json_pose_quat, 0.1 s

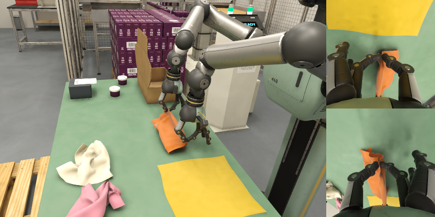R 535 -205 71, 8 0 -100, -100 2 -8, 0, tips 0 -12 145, 23 78 145, 0 4 146, -23 78 145. L 534 29 71, 8 1 -100, 100 -1 8, 0, tips 0 11 143, 23 -78 145, 0 -5 142, -23 -78 145. Base. Camera 836 689 587, -26 -84 -48, -96 27 4
{"right": {"position": [0.535, -0.205, 0.071], "rotation": [0.031, -0.699, 0.714, -0.029], "gripper": 0.000, "thumb": [0.000, -0.012, 0.145], "index": [0.023, 0.078, 0.145], "middle": [0.000, 0.004, 0.146], "ring": [-0.023, 0.078, 0.145]}, "left": {"position": [0.534, 0.029, 0.071], "rotation": [0.027, 0.710, 0.703, 0.031], "gripper": 0.000, "thumb": [0.000, 0.011, 0.143], "index": [0.023, -0.078, 0.145], "middle": [0.000, -0.005, 0.142], "ring": [-0.023, -0.078, 0.145]}, "base": [0.000, 0.000, 0.000]}

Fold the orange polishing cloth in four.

{"right": {"position": [0.523, -0.205, 0.061], "rotation": [0.034, -0.699, 0.714, -0.031], "thumb": [0.000, 0.015, 0.128], "middle": [0.000, -0.034, 0.117], "ring": [-0.023, 0.079, 0.145]}, "left": {"position": [0.521, 0.030, 0.060], "thumb": [0.000, -0.012, 0.130], "middle": [0.000, 0.025, 0.123]}}
